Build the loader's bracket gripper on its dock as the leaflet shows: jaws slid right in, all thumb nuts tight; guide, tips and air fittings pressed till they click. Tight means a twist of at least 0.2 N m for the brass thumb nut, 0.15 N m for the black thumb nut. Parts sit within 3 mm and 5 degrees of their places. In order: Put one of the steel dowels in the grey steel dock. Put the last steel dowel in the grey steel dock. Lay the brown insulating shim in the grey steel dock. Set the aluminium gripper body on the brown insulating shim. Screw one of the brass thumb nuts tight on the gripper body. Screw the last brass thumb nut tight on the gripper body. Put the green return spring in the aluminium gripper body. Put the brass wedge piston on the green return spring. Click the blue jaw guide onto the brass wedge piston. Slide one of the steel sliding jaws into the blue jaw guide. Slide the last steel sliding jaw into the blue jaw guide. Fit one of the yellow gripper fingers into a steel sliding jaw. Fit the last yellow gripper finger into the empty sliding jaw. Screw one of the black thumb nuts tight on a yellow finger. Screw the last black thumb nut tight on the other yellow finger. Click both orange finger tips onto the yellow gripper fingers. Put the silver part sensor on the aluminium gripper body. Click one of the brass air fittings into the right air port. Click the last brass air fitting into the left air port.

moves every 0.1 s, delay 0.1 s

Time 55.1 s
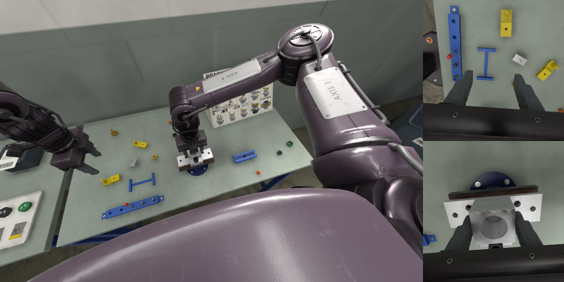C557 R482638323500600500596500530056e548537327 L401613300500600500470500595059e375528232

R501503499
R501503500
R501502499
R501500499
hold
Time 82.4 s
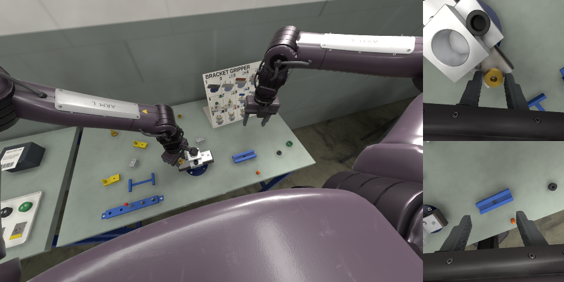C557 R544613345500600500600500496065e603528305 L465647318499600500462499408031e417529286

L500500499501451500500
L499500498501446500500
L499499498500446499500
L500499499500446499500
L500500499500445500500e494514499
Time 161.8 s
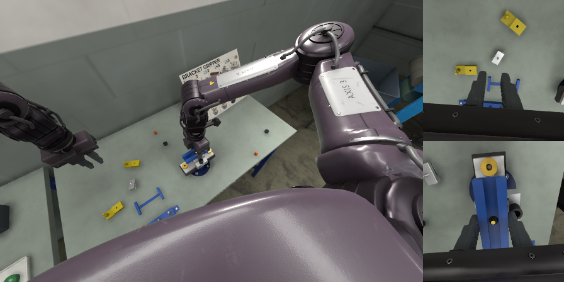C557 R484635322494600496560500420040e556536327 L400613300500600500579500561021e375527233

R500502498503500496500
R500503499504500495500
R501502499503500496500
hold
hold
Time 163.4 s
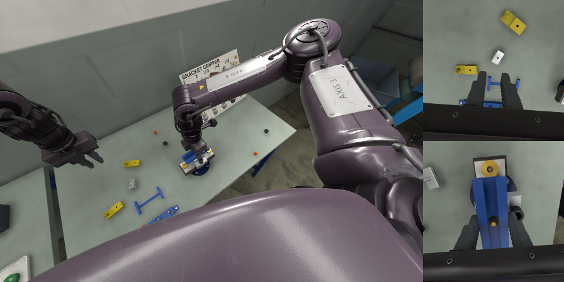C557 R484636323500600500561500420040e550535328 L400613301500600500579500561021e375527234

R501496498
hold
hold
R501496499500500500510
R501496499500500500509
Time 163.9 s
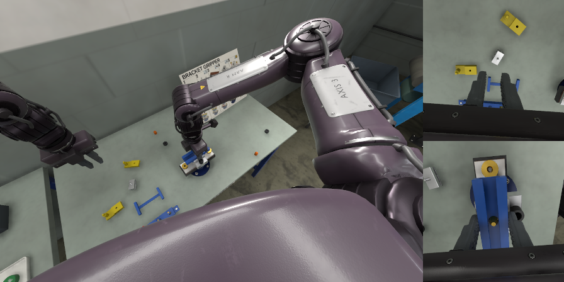C557 R484636322500600500561500420040e551535327 L401613300500600500579500561021e375527232

hold
hold
hold
hold
hold
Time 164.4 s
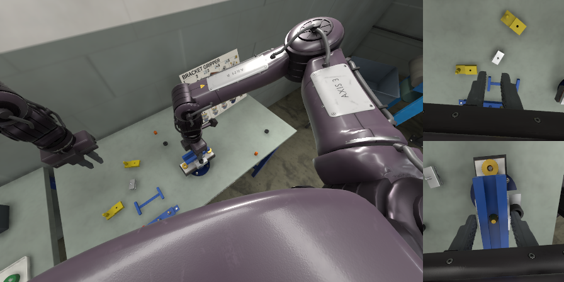C557 R484635322500600501561501420049e551535327 L401613300500600500579500561021e375527233

hold
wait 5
R502500499
hold
hold
hold
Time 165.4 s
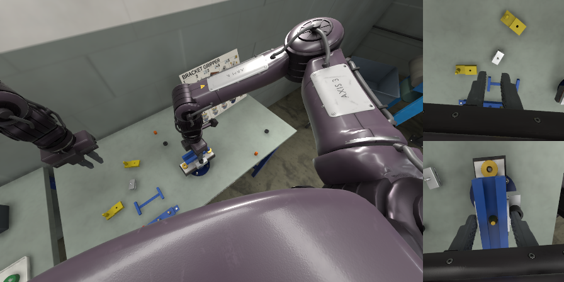C557 R484635322500600500561500420049e551535327 L401613300500600500579500561021e375527233

R501491499
R501484501
R498481512500499500500
R494482526500497500489
R490491539500494500500e488493498
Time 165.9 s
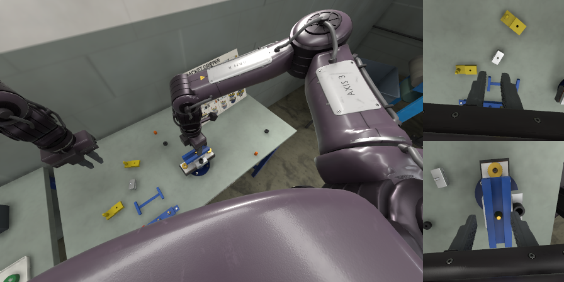C557 R482628328500600500562500422049e551531327 L401613300500600500579500561021e375527233

R488504546499493500500e480500499
R489520543500494500500
R492535536501496501500
R494543531501496501500
R494542527501496500500
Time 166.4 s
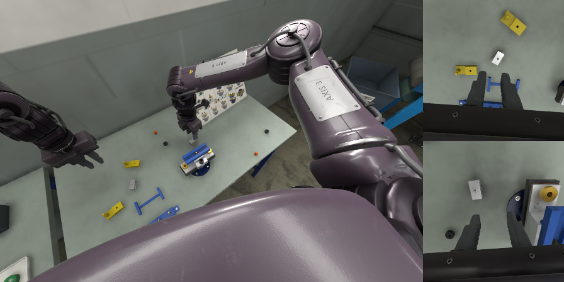C557 R477641350500600499570499429038e540539326 L401613300500600500579500561021e375527233

R495535520501497500500
R497527513501498501500
R500516507
R501507501
hold
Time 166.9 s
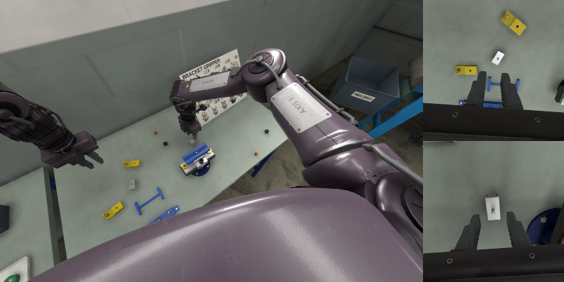C557 R475654357500600500572500431038e533548325 L401613300500600500579500561021e375527232

hold
hold
hold
R501509499
R501518499500499500500
R501521499
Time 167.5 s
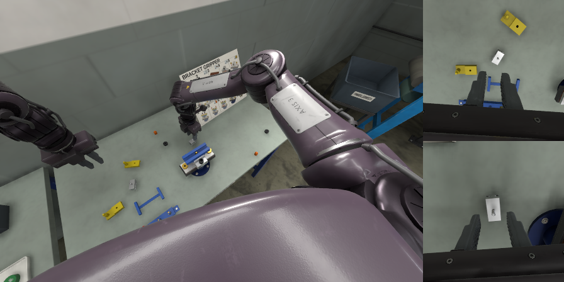C557 R475658357500600500573500431038e531551325 L401613300500600500579500561021e375527233

R501519500
R502513499
R502506499
hold
hold
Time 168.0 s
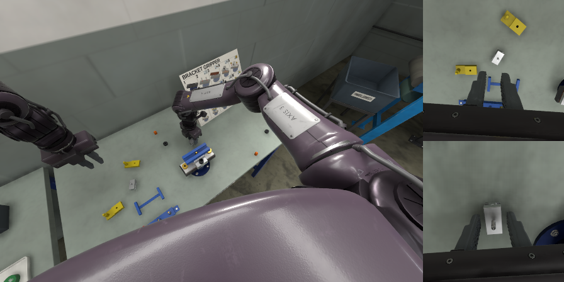C557 R475665357500600500573500432038e530555324 L401613300500600500579500561021e375527233

hold
R501499499500500500462
hold
hold
hold
hold
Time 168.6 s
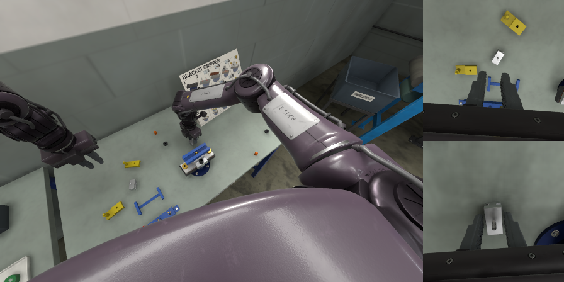C557 R475664357500600500573500432024e530555324 L401613300500600500579500561021e375527233

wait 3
R502498499
R502495499
R503486498500497500500e500487500
R504477497500492500500e504481501
R507471495501482500500
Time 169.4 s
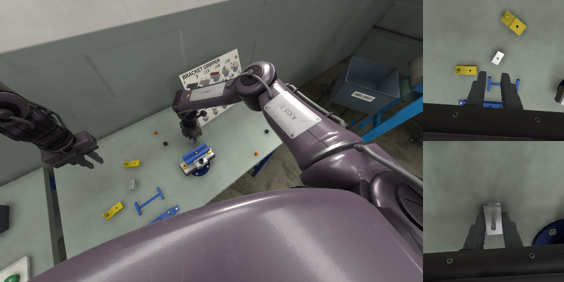C557 R475659357500600500577500436023e531550325 L401613300500600500579500561021e375527232

R511471492500473500500e516480505
R513474491500468500500
R512478491499467500500
R512480491499467500500e510482500
R512481491500466500500e512485500
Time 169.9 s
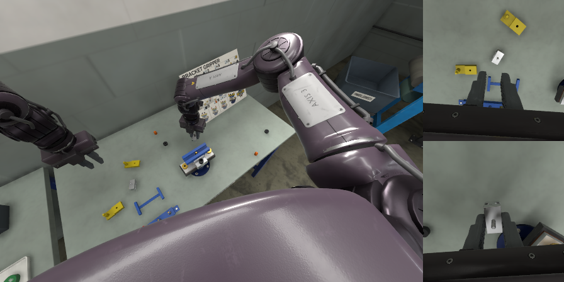C557 R480647353500600500599500484023e540537326 L401613300500600500579500561021e375527233

R512480491500466500500e512484499
R513480491500466500500
R513481491500467500500e514488499
R512481491500467500500e513488498
R512481491500466500500e510483496
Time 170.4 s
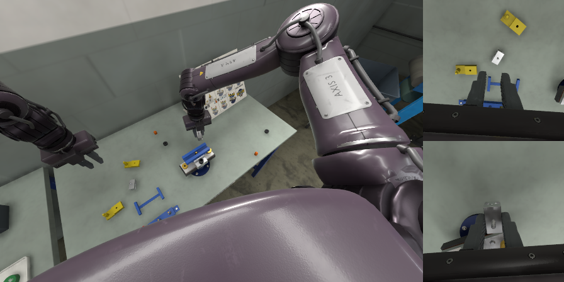C557 R486637349500600500588500547023e549528326 L401613300500600500579500561021e375527233

R513481491500466500500e511485496
R513482491499466500500e512490497
R513484491499466500500
R512487491500467500500
R512489491500467500500e511495498
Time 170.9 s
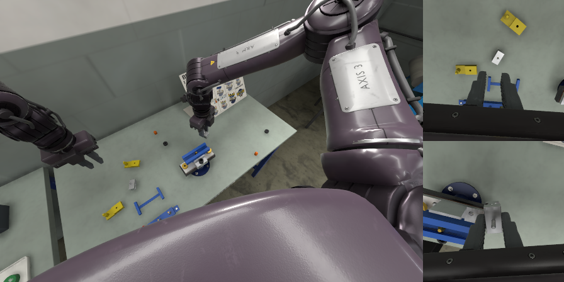C557 R493627344500600500535500594023e556520323 L401613300500600500579500561021e375527232

R513492491500466500500e512499499
R513494491500466500500
R512495491500466500500e510499498
R512497491500467500500e510501499
R512502491500467500500e509504500
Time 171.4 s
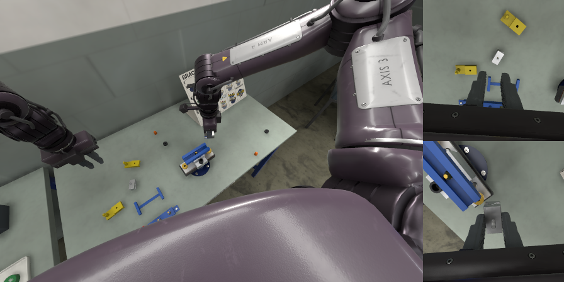C557 R499624339500600500477500597023e563518322 L400613300500600500579500561021e375527233

R512507492500469500500e508508502
R509514494499478500500e503511504
R505518497500488500500e499513505
R502513498500495500500e500515505
R501505499e501512504
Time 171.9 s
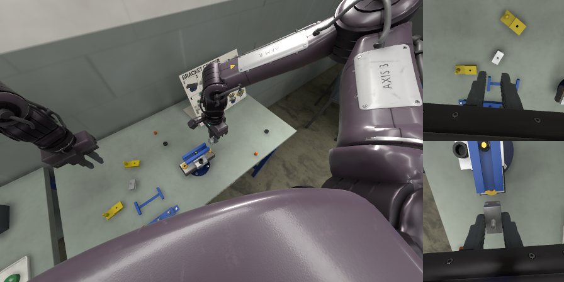C557 R503631337500600500439500580023e566524323 L400613300500600500579500561021e375527233

hold
R501499499501500500500
R501499498
hold
hold
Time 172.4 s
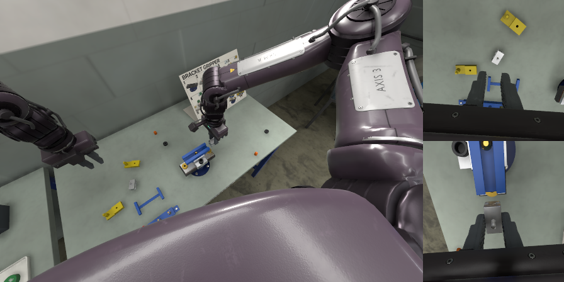C557 R503632337500600500439500579023e567526324 L400613300500600500579500561021e375527233

R499499497
R496499495
R496499495
R497499496
R497499496500500501500
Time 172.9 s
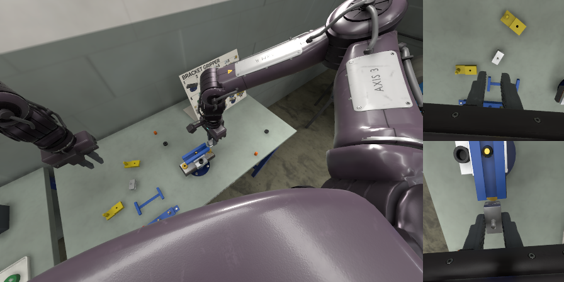C557 R501632335500600500439500580023e565526324 L400613300500600500579500561021e375527233

R497499496
R497499496
R497499496
hold
R497499496
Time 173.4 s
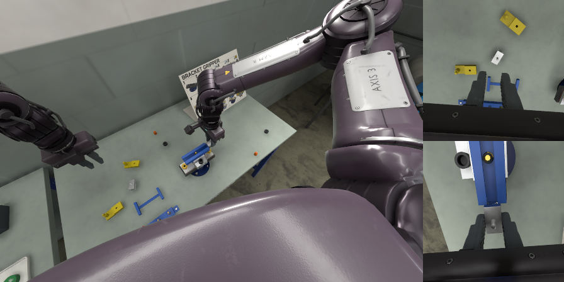C557 R500632334500600501439499580023e563526324 L400613300500600500579500561021e374527232

hold
hold
R500499499
R504499501
R507499503
R508499505
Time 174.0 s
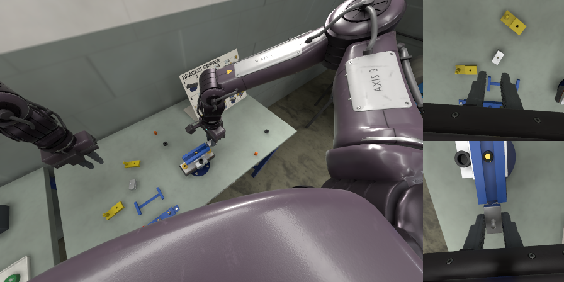C557 R502632335500600500439500579023e566526324 L401613300500600500579500561021e375527233

R507499504
R505499503
R503499501
hold
hold
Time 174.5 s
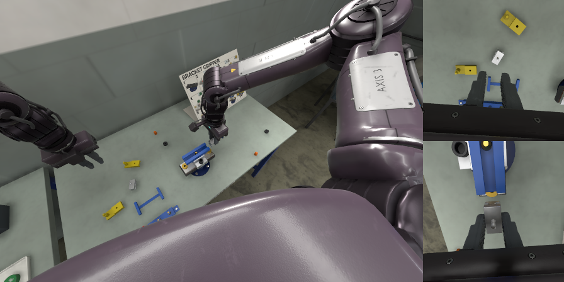C557 R503632337499600500439500580023e567526324 L400613300500600500579500561021e375527233

R498497496
R496495495
R496496495501500499500
R497498496
R498499497
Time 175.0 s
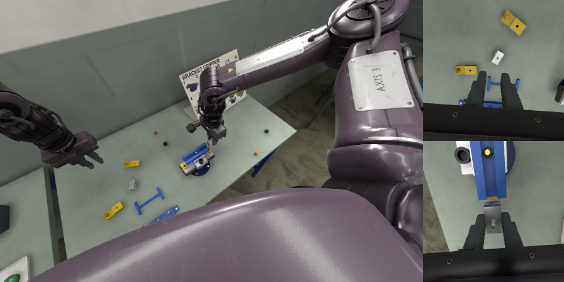C557 R501631335500600501439499580023e565525324 L401613300500600500579500561021e375527233

R498500497
R497499496
R497499496
R498499497
hold
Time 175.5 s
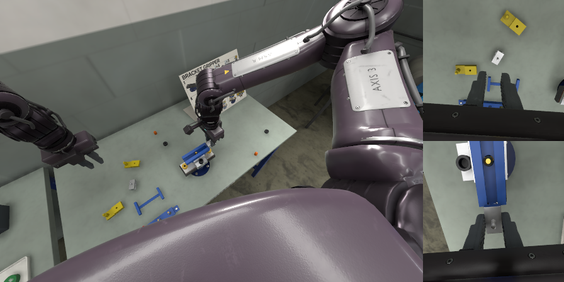C557 R499631334501600501439499580023e563525324 L400613300500600500579500561021e375527233

hold
hold
R496499495
R489499490
R486499488
R487499488
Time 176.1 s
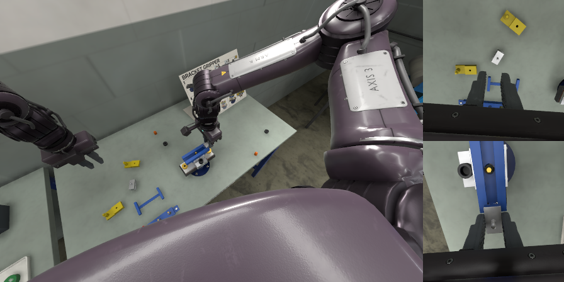C557 R495631331500600501439499580023e559526325 L400613300500600500579500561021e375527233

R488499489
R490499490
R495499494
hold
R501499499
